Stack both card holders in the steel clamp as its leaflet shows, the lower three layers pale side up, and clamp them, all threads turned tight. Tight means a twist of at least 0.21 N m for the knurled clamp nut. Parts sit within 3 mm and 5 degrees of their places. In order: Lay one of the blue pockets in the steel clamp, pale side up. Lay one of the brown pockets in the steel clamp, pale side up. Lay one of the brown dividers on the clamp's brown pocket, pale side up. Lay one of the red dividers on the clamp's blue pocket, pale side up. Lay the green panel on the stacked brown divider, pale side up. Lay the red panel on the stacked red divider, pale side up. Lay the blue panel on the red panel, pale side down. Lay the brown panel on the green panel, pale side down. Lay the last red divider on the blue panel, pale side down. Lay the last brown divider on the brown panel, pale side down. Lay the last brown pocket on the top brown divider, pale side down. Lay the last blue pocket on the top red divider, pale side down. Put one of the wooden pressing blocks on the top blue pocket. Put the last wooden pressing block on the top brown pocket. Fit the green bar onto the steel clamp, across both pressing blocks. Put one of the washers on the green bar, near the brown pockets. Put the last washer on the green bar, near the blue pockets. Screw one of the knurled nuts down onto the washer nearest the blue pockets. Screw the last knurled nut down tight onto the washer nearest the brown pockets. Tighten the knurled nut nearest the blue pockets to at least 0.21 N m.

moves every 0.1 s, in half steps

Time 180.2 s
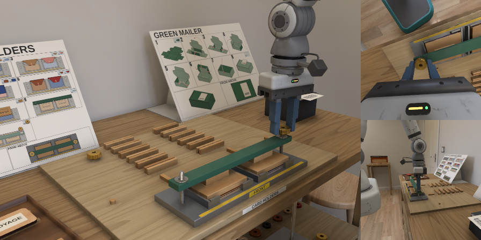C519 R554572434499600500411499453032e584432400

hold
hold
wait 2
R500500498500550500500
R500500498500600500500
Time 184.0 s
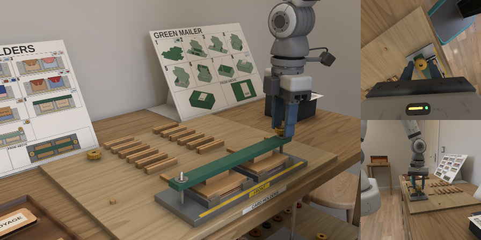C519 R554573434499600500539500408040e584432400

R500500500500380500500
R500500500500380500500
R500500500500380500500
R500500500500382500500
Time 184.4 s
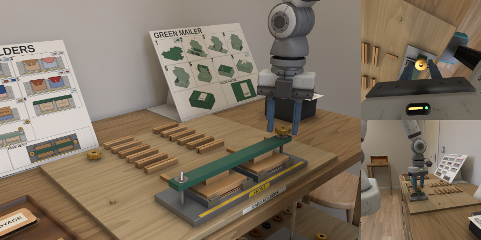C519 R554573434500600500596500474040e584432400

R500500500500382500500
R500500500500380500500
R500500500500380500500
R500500500500380500500
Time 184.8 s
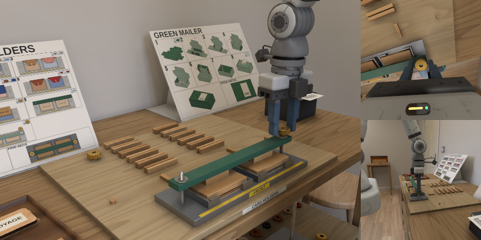C519 R554573434500600500581500559040e584432400

R502500500500380500500
R500498500500380500500
R500498500500380500500
R500500500500380500500
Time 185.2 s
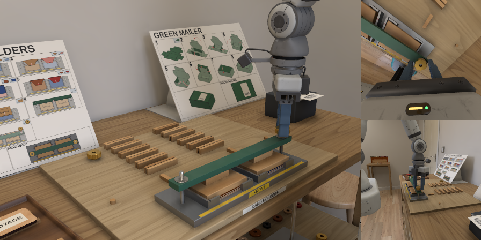C519 R554573434500600500505500600040e584432400

R500500500500382500500
R500500500500382500500
R500500500500380502500
R500500500500380502500
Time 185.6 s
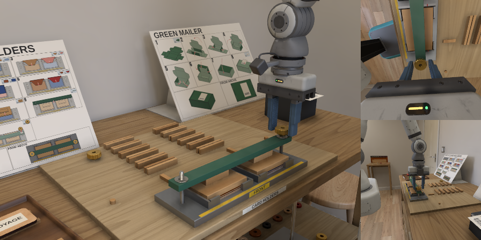C519 R554573434499600500425500566040e584432400

R502500500500380500500
R502500500500380500500
R500500500500380500500
R500498500500388500482
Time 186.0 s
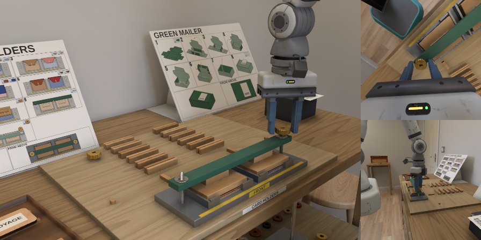C519 R554573434500600499402500483040e584432400

R500498500500430500500
R500500500
hold
hold
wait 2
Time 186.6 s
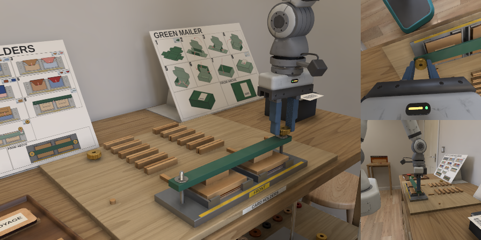C519 R554573434500600500411500453031e584432400

R500500500500550500500
R500500500500600500500
R500500500500618500500
R500500500500618500500
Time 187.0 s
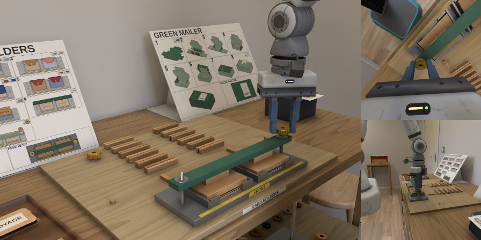C519 R554573434500600499401500510031e584432400

R500500500500620500500
R500500500500620500500
R500500500500620500500
R500500500500620500500
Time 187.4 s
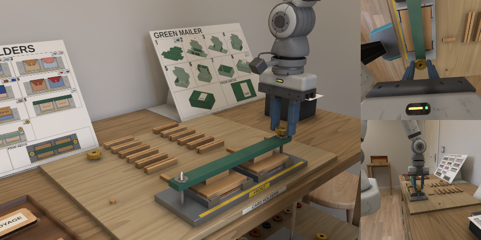C519 R554573434499600500446500584031e584432400

R500500500500620500500
R498500500500620498500
R498500500500620498500
R498500500500620500500
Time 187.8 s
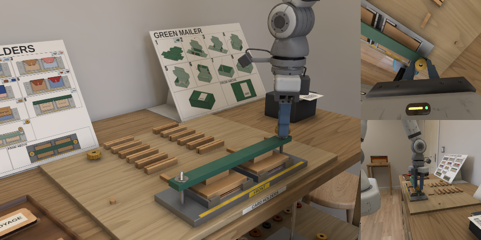C519 R554573433500600500532500595031e584432400

R498500500500620502500
R498500500500620500500
R500500500500620500500
R500500500500620500500
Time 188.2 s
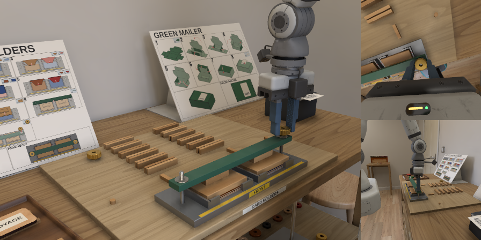C519 R554573433500600500594500534031e584432400

R500500500500620500500
R500500500500620500500
R500500500500620500500
R500500500500620500500
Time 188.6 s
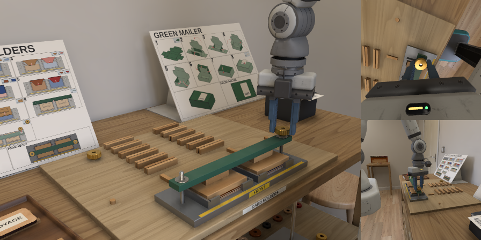C519 R554573433499600500585500448031e584432400

R500500500500620500500
R500500500500620500500
R500500500500620500500
R500500500500620500500
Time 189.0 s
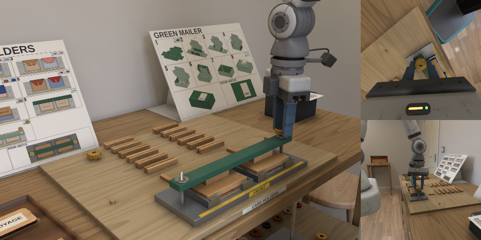C519 R554573433499600500512500401031e584432400

R500500500500620500500
R500500500500612500510
R500500500500570500509
R500500500500516500500
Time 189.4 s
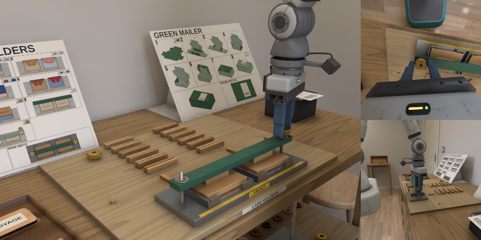C519 R554573434499600500442500419041e584432400

R500500500500454500500
R500500500500404500500
R500500500500384500500
R500500500500380500500
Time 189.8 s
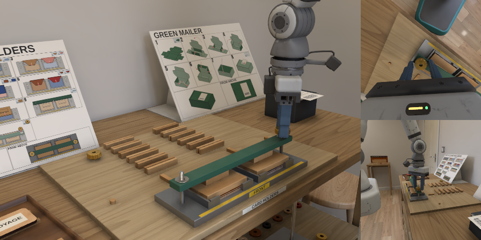C519 R554573434499600500495500400040e584432400

R500500500500380500500
R500500500500380500500
R500500500500380500500
R502500500500380500500
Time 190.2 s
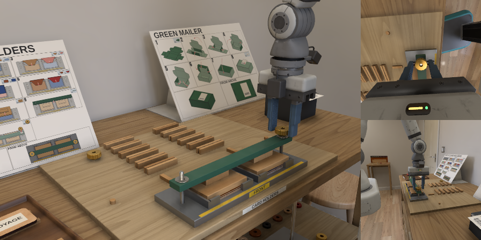C519 R554573434499600500575500434040e584432400

R502500500500380500500
R500498500500380500500
R500498500500380500500
R500500500500382500500
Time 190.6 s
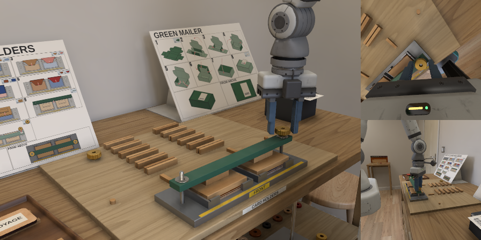C519 R554573434499600500598501518040e584432400

R500500500500382500500
R500500500500380500500
R500500500500380500500
R500500500500380500500
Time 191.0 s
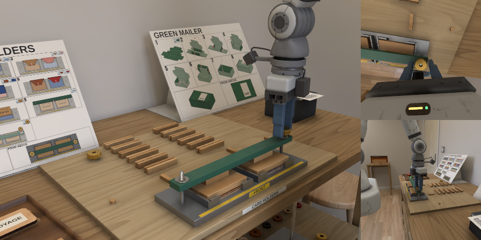C519 R554573434500600500548501588040e584432401

R500500500500380500500
R500500500500380500500
R500500500500380500500
R500500500500380502500
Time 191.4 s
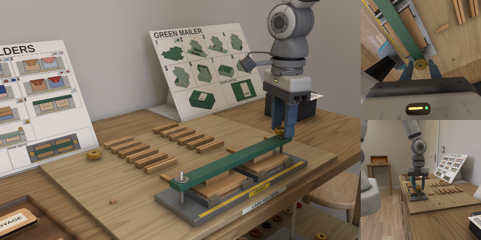C519 R554573434500600500461500592040e583432401

R500498500500380502500
R500498500502380500500
R500500500502380500500
R500500500500380500500
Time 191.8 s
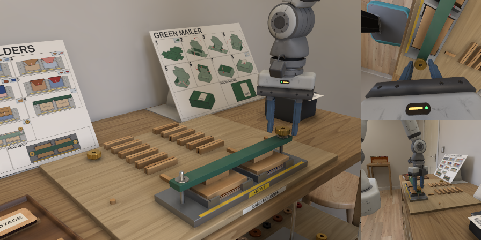C519 R554573434499600500404499527040e584432400

R502500500500380500500
R500500500500390500482
R500500500500432500500
R500500500500476500500
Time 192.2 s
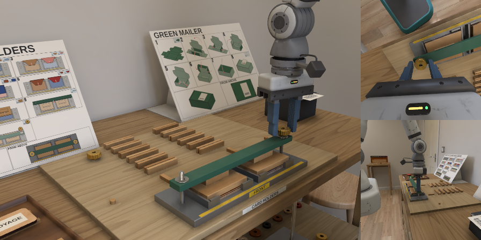C519 R554573434500600500411500455039e583432400

hold
hold
hold
hold
R500500500500550500500
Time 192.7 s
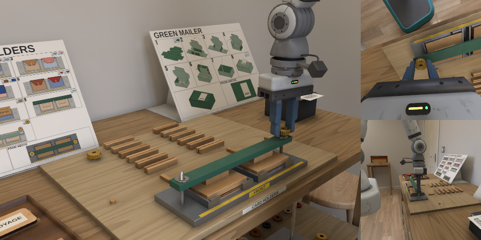C519 R554573434500600500410500457030e583432400

R500500500500600500500
R500500500500618500500
R500500500500618500500
R500500498500620500500
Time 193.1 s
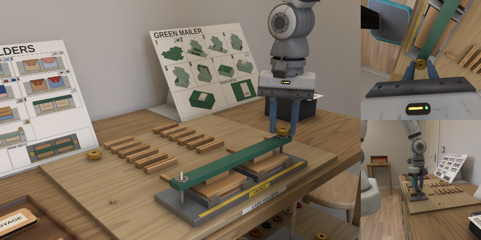C519 R554573434500600500409500542030e583432401

R500500500500620500500
R500500500500620500500
R500500500500620500500
R498500500500620500500
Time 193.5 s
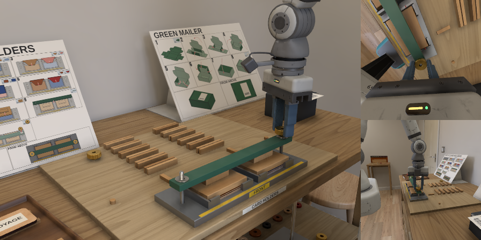C519 R554573434500600500476500597030e584432401

R498500500500620500500
R498500500500620500500
R498500500500620500500
R498500500500620500500
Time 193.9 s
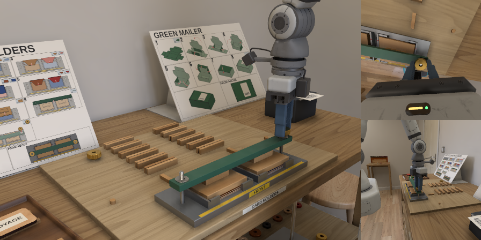C519 R554573433500600500561500579030e583432401

R498500500500620500500
R498500500500620500500
R500500500500620500500
R500500500500620500500
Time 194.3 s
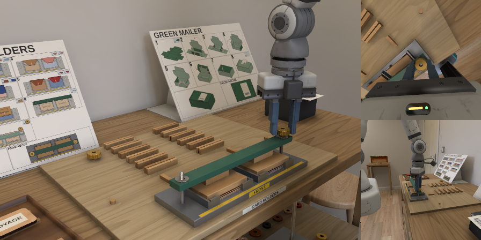C519 R554573433500600500600500501030e583432401

R500500502500620500500
R500500502500620500500
R500500502500620500500
R500500500500620500500
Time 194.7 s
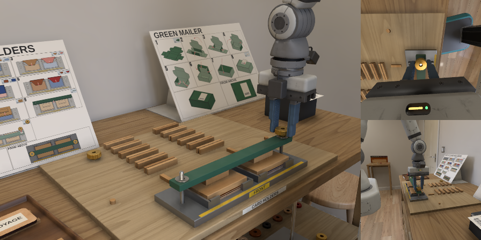C519 R554573433499600500563500422030e583432401

R500500500500620500500
R500500500500618500500
R500500500500618500500
R500500500500620500500
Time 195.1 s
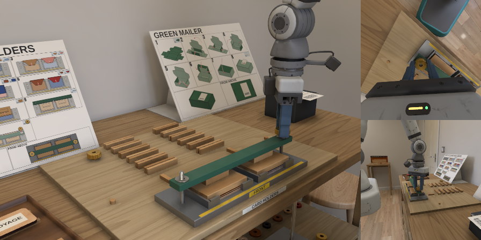C519 R554573434499600500479500402030e583432401

R500500500500612500510
R500500500500570500500
R500500500500518500500
R500500500500456500500
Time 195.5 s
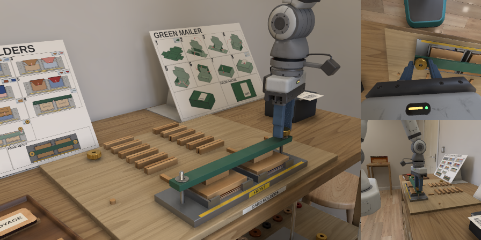C519 R554573434499600500446500416040e583432401

R500498500500408500500
R500498500500386500500
R500500500500384500500
R500500500500384500500
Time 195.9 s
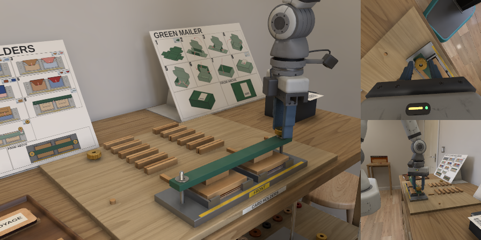C519 R554573434499600500526500403040e583432401

R500500500500384500500
R502500500500384500500
R502500500500392500482
R500500500500434500500
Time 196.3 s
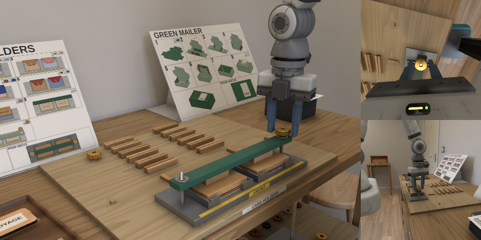C519 R554573434499600500587501451040e583432401

R500500500500476500500
hold
hold
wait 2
R500500500500548500490
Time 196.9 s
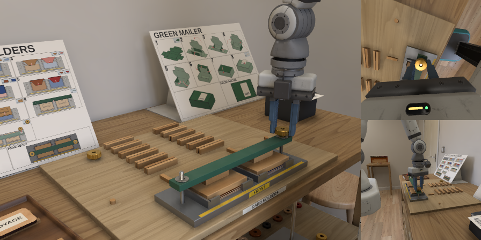C519 R554573434499600500589501455029e583432401

R500500500500594500500
R500500500500612500500
R500500500500612500500
R500500500500612500500
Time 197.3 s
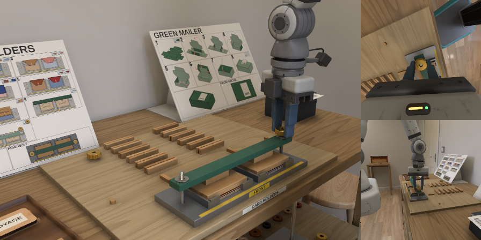C519 R554573434499600500534500406029e583432401

R500500500498614500500
R500500500498614500500
R500500500500604500500
R500500500500566500500
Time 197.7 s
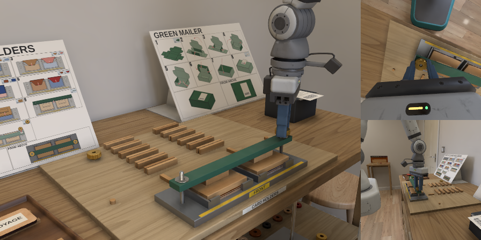C519 R554573434499600500454500411029e583433401

hold
hold
hold
R500498500500500500515
hold
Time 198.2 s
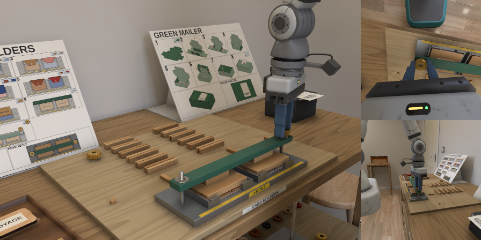C519 R554573433499600500445500417029e583433401

hold
R500500500
hold
hold
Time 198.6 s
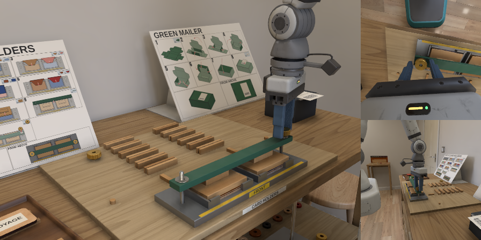C519 R554573434499600500445500417044e583432401

R500492500
R500478500
R494468500500494500500
R482470501500484500500
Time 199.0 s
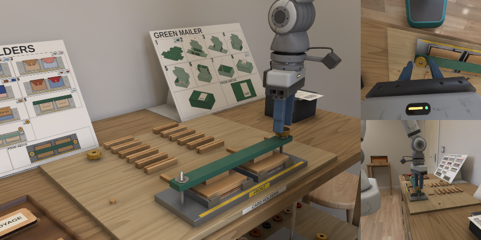C519 R554569434499600500446500416044e586431398

R456480503500464500503
R424492507500438500500
R400500509500418498500
R386502508500408500500
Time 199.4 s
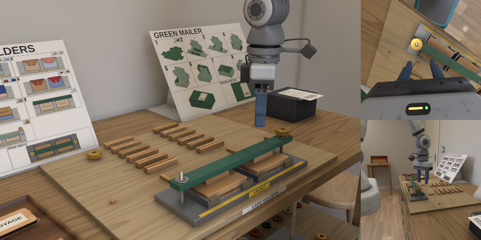C519 R542567434500600500477500403047e579433398

R382500508498404500500
R382498508498402500500
R382500510500402502500
R382500510500402502500
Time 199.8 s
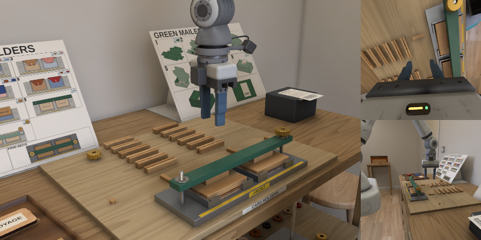C519 R513567436500600500556500417047e565440401

R382500510500402502500
R380500510500402500500
R382504508500402500500
R382510508500402502500
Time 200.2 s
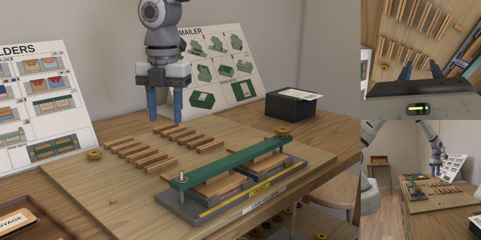C519 R487567438501600500597499476047e551450403

R382518508498402502500
R382530510498402502500
R386538510500406502500
R396540507500414502500
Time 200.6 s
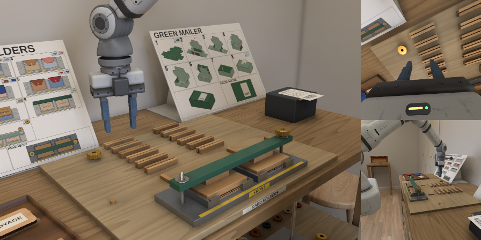C519 R462573439500600499588500547047e535467406

R416536506500432502500
R444532504500452502500
R470522504502472502500
R488510503
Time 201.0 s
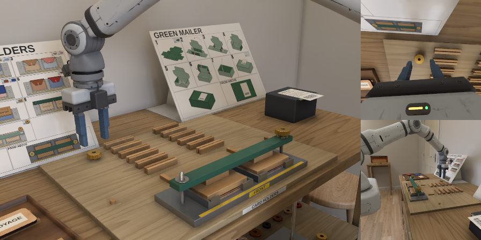C519 R449580440500600500564500577047e526481407

R496504500500498500500
hold
hold
hold
hold
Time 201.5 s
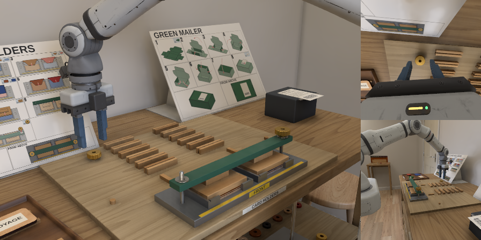C519 R448580440500600500563500578047e526482407

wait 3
R502504498
R502510494
R502520494
R500528496
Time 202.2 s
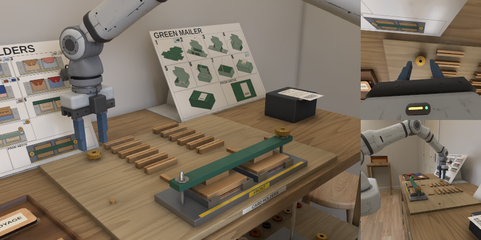C519 R448583439500600500563500578047e525483407

R500530498
R502526498
R502516498
R500506500
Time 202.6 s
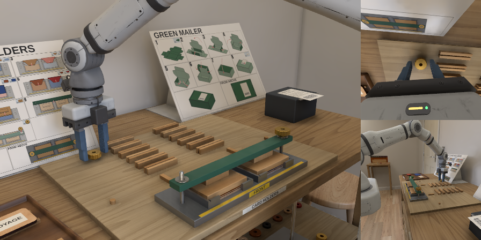C519 R448588439500600500563500578047e524485408

hold
R500500500
R500500500500500500475
hold
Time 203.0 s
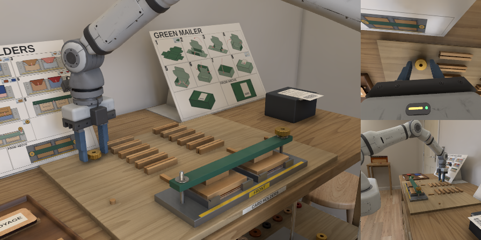C519 R448589439500600500563500578044e524486408

hold
hold
hold
hold
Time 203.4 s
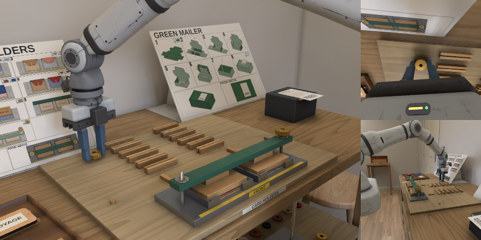C519 R448589439500600500563500578031e524486408

hold
hold
R502486500
R502466498500498500500
R506432496500490500500
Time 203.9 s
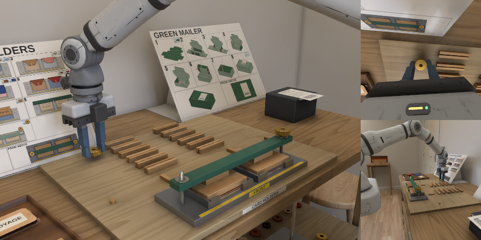C519 R448585439500600500563500578031e525484407

R511410489500478500500
R524412474500454500500
R537432459500430500500
R547460451500414498500
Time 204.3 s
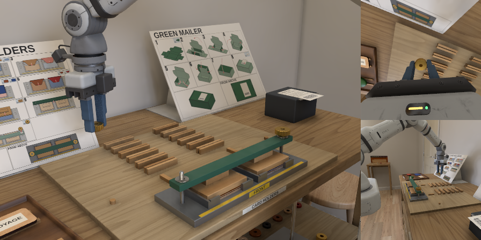C519 R453568434499600500534500594031e532469403

R551484448500406498500
R552496446498402498500
R552498446500400498500
R552498446500400500500
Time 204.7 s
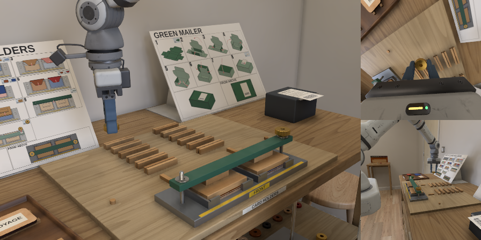C519 R464566423500600500463500593031e539458397

R552500446500400500500
R552500446500400500500
R552498446500400498500
R550498446500402498500
